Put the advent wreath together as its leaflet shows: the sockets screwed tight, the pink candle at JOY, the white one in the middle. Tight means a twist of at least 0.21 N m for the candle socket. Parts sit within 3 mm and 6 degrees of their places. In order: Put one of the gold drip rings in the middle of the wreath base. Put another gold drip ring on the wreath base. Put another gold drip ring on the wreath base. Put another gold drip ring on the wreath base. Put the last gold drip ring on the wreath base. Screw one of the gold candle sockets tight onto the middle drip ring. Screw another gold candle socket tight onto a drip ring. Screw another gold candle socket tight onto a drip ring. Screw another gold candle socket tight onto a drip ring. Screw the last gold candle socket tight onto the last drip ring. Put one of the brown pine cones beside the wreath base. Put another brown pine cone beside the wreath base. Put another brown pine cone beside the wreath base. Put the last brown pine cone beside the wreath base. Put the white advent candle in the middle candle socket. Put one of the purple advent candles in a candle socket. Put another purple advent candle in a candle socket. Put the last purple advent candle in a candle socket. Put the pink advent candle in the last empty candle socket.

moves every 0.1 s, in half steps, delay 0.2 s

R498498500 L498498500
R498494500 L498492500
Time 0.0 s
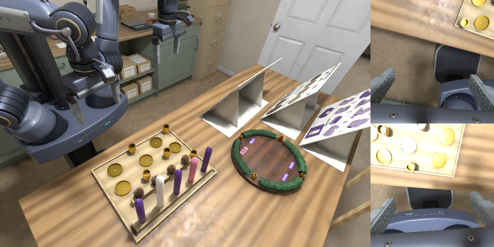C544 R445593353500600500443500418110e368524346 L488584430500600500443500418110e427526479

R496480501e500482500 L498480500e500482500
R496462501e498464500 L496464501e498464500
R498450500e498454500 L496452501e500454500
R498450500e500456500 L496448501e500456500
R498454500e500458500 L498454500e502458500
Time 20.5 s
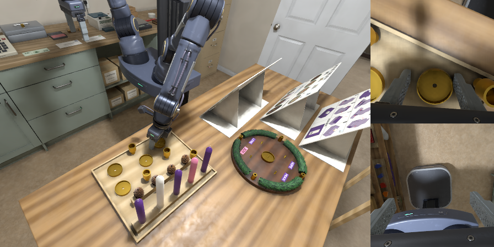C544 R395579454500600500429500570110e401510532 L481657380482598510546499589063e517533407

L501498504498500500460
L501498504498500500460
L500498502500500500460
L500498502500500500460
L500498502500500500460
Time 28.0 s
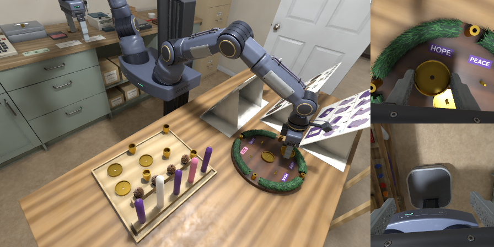C544 R395579454500600500429500570110e401510532 L617645366518598490452500412053e544553407

hold
hold
hold
L501506504498500500500
L501514506
L499512506
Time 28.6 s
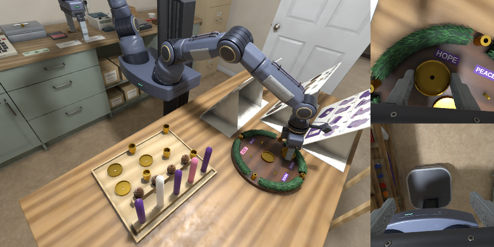C544 R395579454500600500429500570110e401510532 L618647366519598492459500409053e545556405

hold
hold
hold
hold
L500504502
L500508502
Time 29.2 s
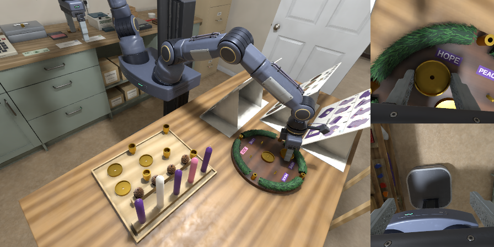C544 R395579454500600500429500570110e401510532 L619649367519598491459500409053e545557405

L499506502
hold
hold
hold
L500510502
L500520502
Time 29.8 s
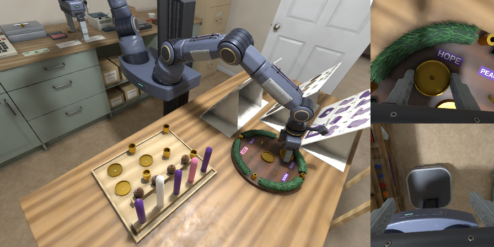C544 R395579454500600500429500570110e401510532 L618651367519598491459500409053e546558405

L500516502
hold
L499498502
hold
L499498502500500500510
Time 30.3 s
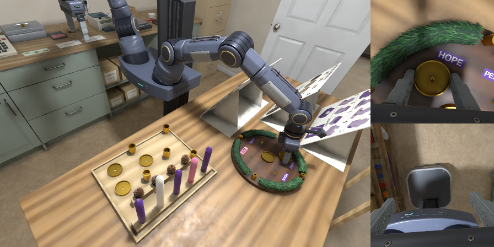C544 R395579454500600500429500570110e401510532 L619654366519598491459500409053e546560405

hold
hold
hold
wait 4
L500490502
L495478503
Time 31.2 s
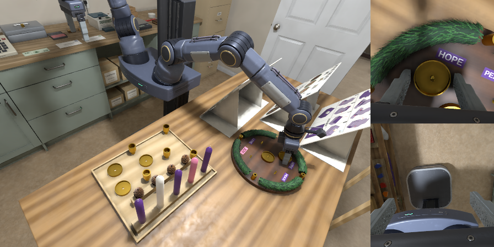C544 R395579454500600500429500570110e401510532 L619654367519598491459500409063e546560404

L470462505500506502500
L440454506503510503500
L412462508503512503500
L396480510503512503500
L390492511503512503500
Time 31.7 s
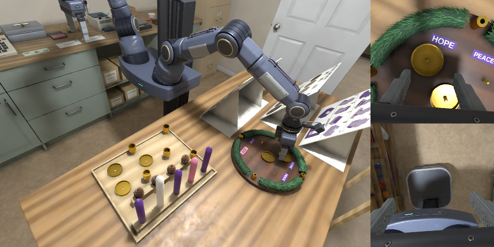C544 R395579454500600500429500570110e401510532 L610646367517598491454500411063e542552406

L391494509503510505500
L391492509501510506500
L392492511501512504500
L388492512503512503500
L390492511503512503500
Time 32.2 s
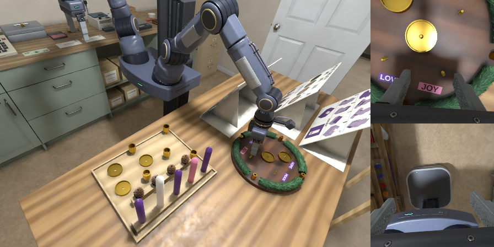C544 R395579454500600500429500570110e401510532 L581644369513599491445499416063e528536409

L387492510503512503500
L390492511503512505500
L392492511503510505500
L394492510503510503500
L389492509503512503500
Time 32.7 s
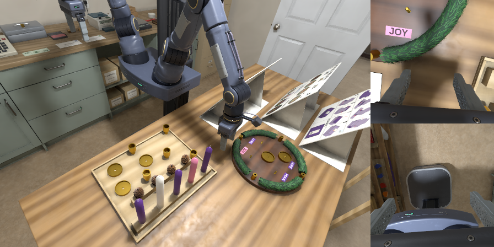C544 R395579454500600500429500570110e401510532 L551643371509599492436500423063e516525416

L388492505503512503500
L391492501503512503500
L391492492503512503500
L392492486503512503500
L392492478503512503500
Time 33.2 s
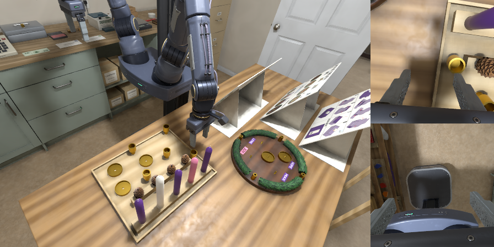C544 R395579454500600500429500570110e401510532 L522641371506600494428500430063e507520421

L393492472503512503500
L396492467503510503500
L398492466503510503500
L398496468503512503500
L403512469505514505500
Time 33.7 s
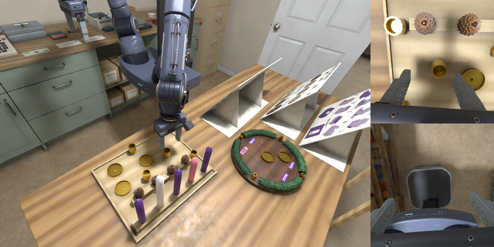C544 R395579454500600500429500570110e401510532 L494639364503600497422500438063e497521418

L416532472505514503500
L449546483503512503500
L476550495501508504500
L498530500
hold
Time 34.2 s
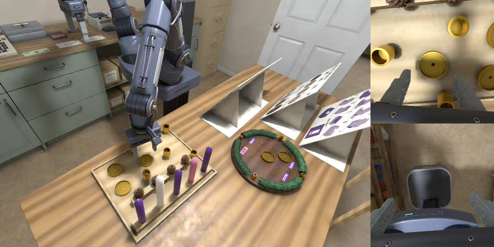C544 R395579454500600500429500570110e401510532 L473647357500600500415500447063e486529409

L500498502
hold
hold
L502518501500502498500
L504536499
L502540500
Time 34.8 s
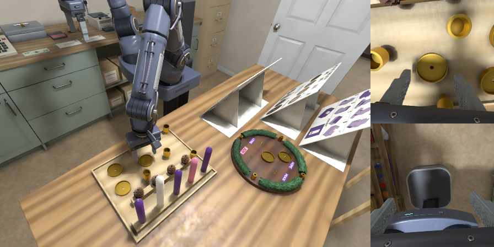C544 R395579454500600500429500570110e401510532 L473650356499600500415499448063e485531406

L500530502
L501514504
hold
hold
hold
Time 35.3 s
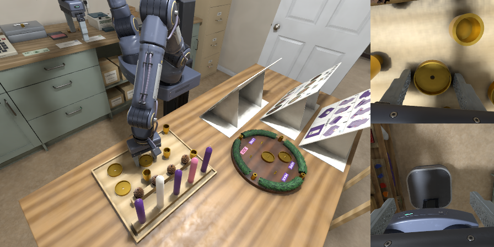C544 R395579454500600500429500570110e401510532 L474658356500600500414500449063e483536402

L500498502500500500460
L500498502500500500460
L500498502500500500460
L499498502500500500460
L499498502500500500490
L500498502500500500490
L500498502500500500490
hold
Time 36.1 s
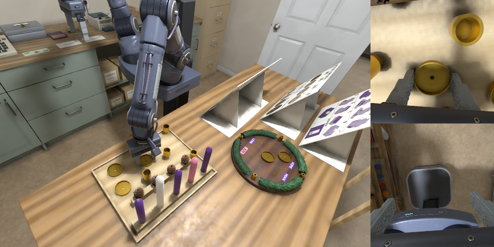C544 R395579454500600500429500570110e401510532 L474657356500600500414500449052e483536402

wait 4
L500490502
L503476503
L511444514
L526418525
L552428546
L574460563
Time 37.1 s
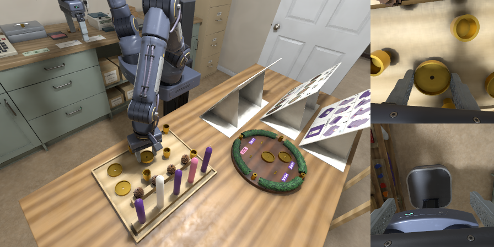C544 R395579454500600500429500570110e401510532 L474652357500600500414500448052e485532405

L589482564
L595490556
L608492541
L610492522500502500500
L614492504
